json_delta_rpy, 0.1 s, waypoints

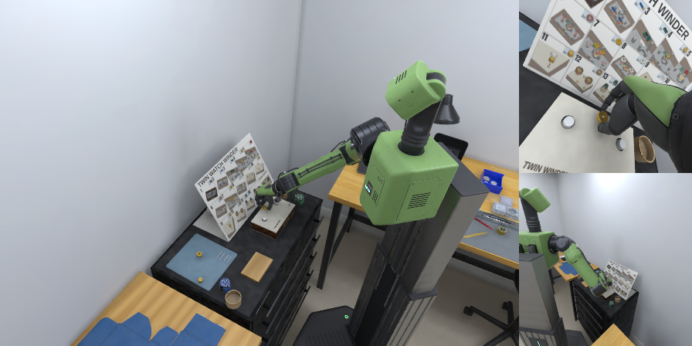R 340 -430 948, 1 -2 -100, 67 -74 2, 16, tips 11 25 125, 19 66 126, 7 45 69, -10 42 62. Base. Camera 637 688 2147, -18 -73 -66, -97 22 2

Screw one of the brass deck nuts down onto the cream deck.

{"arm": {"position": {"x": 0.0, "y": -0.3, "z": 0.9}, "rotation": {"roll": 0.2, "pitch": 0.1, "yaw": 0.0}, "grip": 0.07, "thumb": {"thumb_x": -13.0, "thumb_y": 7.0, "thumb_z": 0.0}, "index": {"index_x": 12.0, "index_y": -7.0, "index_z": 0.0}, "middle": {"middle_x": 0.0, "middle_y": -0.1, "middle_z": -0.9}, "ring": {"ring_x": 0.0, "ring_y": 0.0, "ring_z": -0.8}}}
